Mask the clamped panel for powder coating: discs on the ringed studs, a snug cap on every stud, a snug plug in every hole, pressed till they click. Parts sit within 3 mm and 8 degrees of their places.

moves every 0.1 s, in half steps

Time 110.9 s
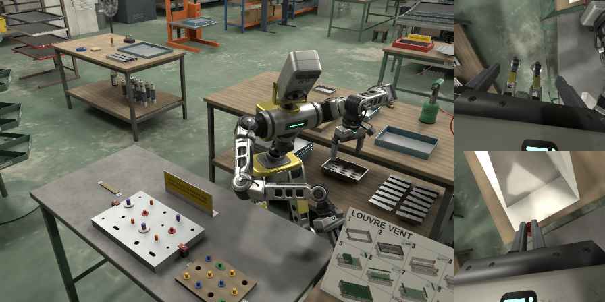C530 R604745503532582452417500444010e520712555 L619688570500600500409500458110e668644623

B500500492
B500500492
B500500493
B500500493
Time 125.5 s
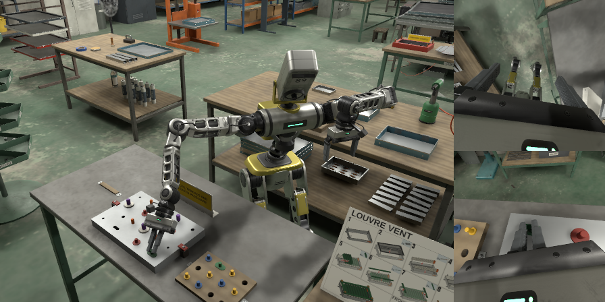C530 R434751505472564428407500536011e451677604 L612688567500600499406499467110e664644614

hold
hold
hold
R500526500
R500506500508500497514
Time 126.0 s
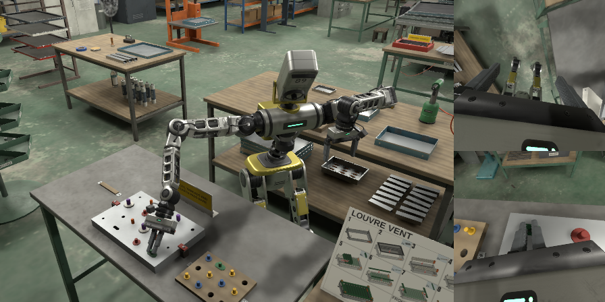C530 R434751505473565429407500536010e451677604 L612688567500600500406500466110e664644614

R500500500
hold
hold
R500496500
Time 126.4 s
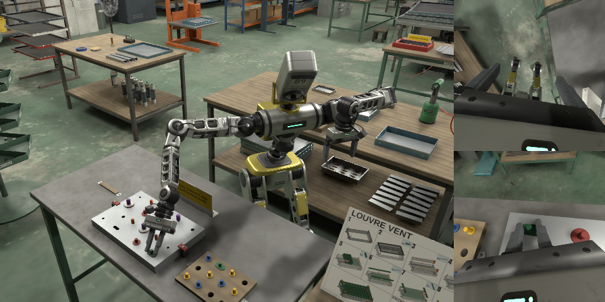C530 R434751505473567430407500536024e451677605 L611688566500600500406500467110e664644614

R500478500
R504458498500500500510
R520454486503500500500
R543460468507500498500
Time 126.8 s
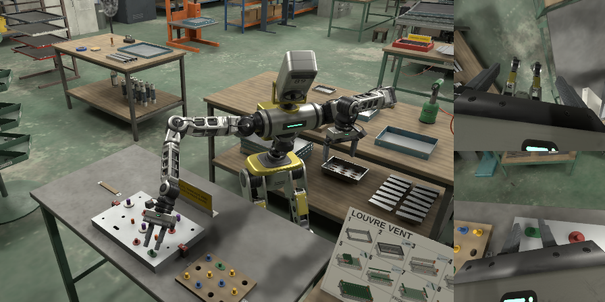C530 R436744504473567431407500536034e451674606 L611688566500600500406500467110e664644614

R565476453511500496500
R578486443511500496500
R584496440510500495500
R585502438510500495500
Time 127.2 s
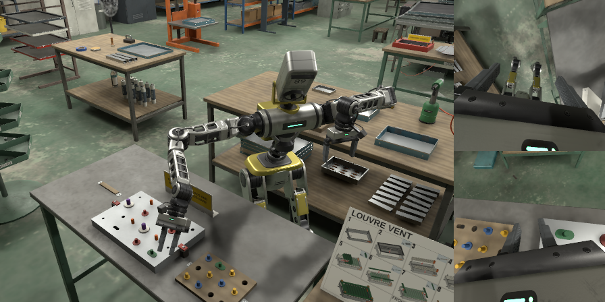C530 R452740492476573437407500536034e454686597 L611688566500600500406500467110e664644614

R585510438510500498500e546566429
R584516440510500498500e557556425
R579518442508500497500
R572530451510500495500
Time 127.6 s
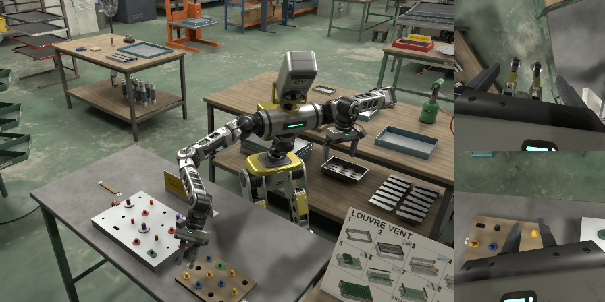C530 R470743479478579443407500536034e466700581 L611688566500600500406500467110e664644614

R554540462508500497500
R535548475507500498500
R516550487
R505546497
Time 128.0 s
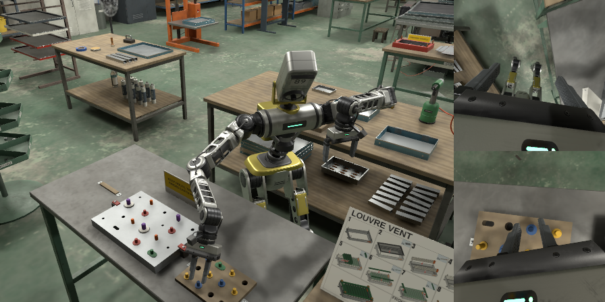C530 R479753473479582447407500536034e476705573 L611688566500600500406500467110e664644614

R500530500
hold
hold
hold
R500500500500500500466
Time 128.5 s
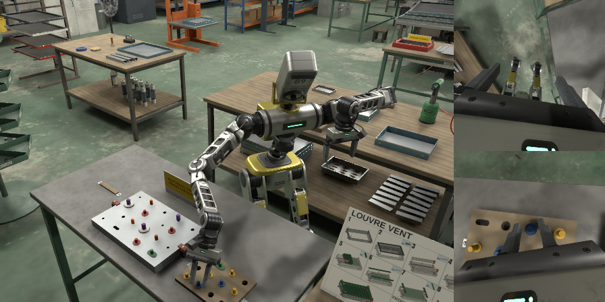C530 R479757473479582446407500536034e476706573 L611688566500600500406500467110e664644614

hold
hold
hold
hold
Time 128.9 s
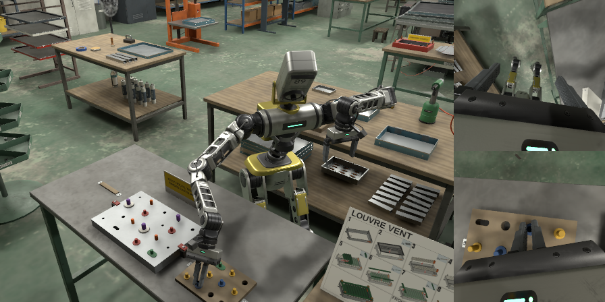C530 R479757473479582447407500536010e476706573 L611688566500600500406500467110e664644614

hold
R500488500
R500468500
R492452509500502500500
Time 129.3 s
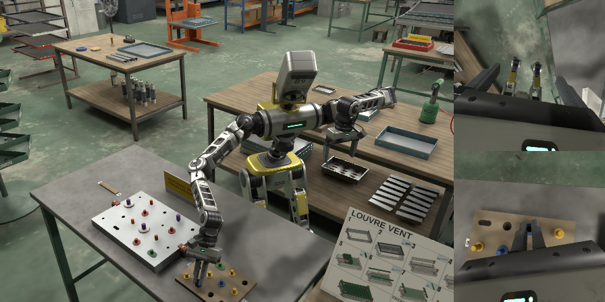C530 R479754473479582446407500536010e476705573 L611688566500600500406500467110e664644614

R475446526
R456450544500504500500
R441460560
R431470567500504500500
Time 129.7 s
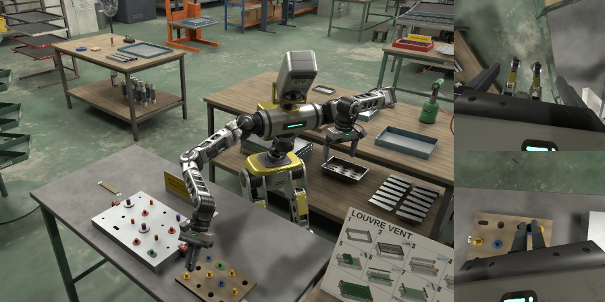C530 R470743482478582447408500538010e465699581 L611688566500600500406500467110e664644614

R429476570501504498500
R429480573501504498500
R427482572500504500500
R426486573500504500500
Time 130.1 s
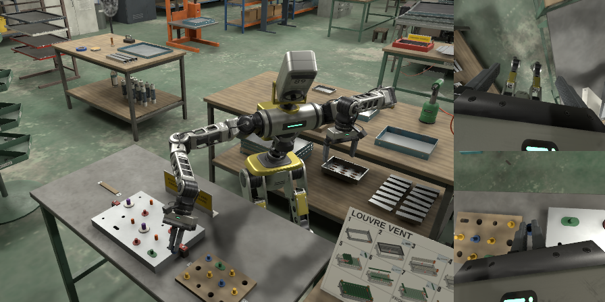C530 R454738498476582447409500541010e454686597 L611688566500600500406500467110e664644614

R427490575501504498500
R427490575501504498500
R426490573500504500500e493436560
R426494573500504500500
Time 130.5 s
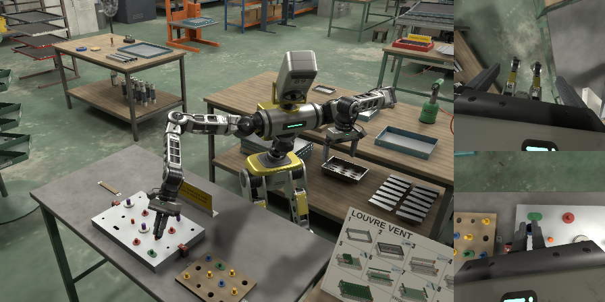C530 R440736512475582448410500543010e450669611 L611688566500600500406500467110e664644614

R426496573500504500500
R425498575502504501500
R426498573502504501500
R426500573500504500500
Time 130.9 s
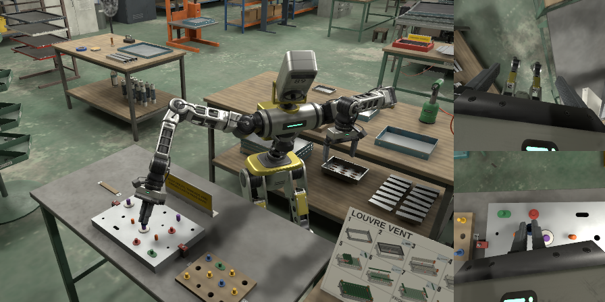C530 R422735530473582449411500546010e451660622 L611688566500600500406500467110e664644614

R426504573500504500500
R427510575500506500500e496510547
R427514575
R431522570502504501500
